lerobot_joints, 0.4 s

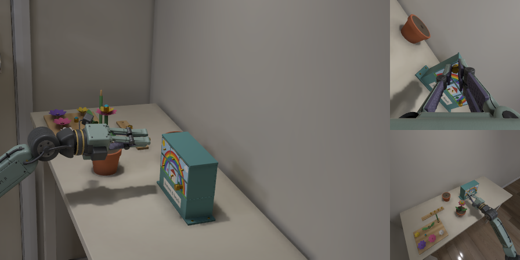R joints 86 54 -66 120 60 -39 123, 813 -179 144, 97 24 -6, 17 -46 87, 14. Torso joints 567. Base. Camera 683 -1509 746, 18 90 -39, 98 -17 8
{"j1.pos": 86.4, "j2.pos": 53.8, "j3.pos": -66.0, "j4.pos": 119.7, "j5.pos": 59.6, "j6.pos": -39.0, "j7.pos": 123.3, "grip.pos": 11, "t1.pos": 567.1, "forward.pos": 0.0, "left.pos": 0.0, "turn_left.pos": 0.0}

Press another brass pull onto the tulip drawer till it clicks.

{"j1.pos": 89.1, "j2.pos": 49.5, "j3.pos": -72.8, "j4.pos": 111.9, "j5.pos": 68.3, "j6.pos": -27.8, "j7.pos": 107.6, "grip.pos": 0, "t1.pos": 567.8, "forward.pos": 0.2, "left.pos": -0.2, "turn_left.pos": 0.0}
